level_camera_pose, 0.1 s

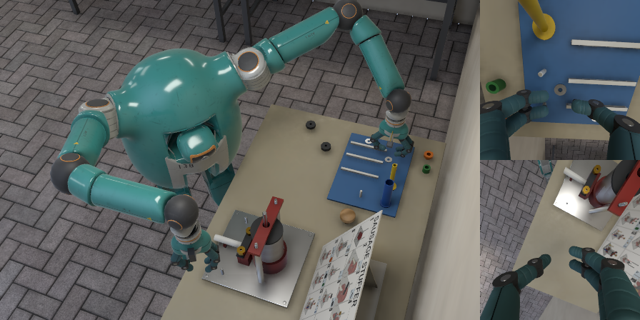R -213 1161 638, -1 100 1, 99 0 13, 27, tips 0 -22 145, 12 22 147, -12 21 147. L 361 1410 1160, 1 100 0, -92 1 39, 30, tips 0 24 129, 12 -23 130, -12 -23 131. Base. Camera 1463, -7 77 63, 100 10 0
R447790409499600501599500513027t500500500i500500500m500500500 L590852540501600500408501539030t500500500i500500500m500500500 B500500500

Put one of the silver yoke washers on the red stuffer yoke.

Rm500501500 L591854540502600501408501539029
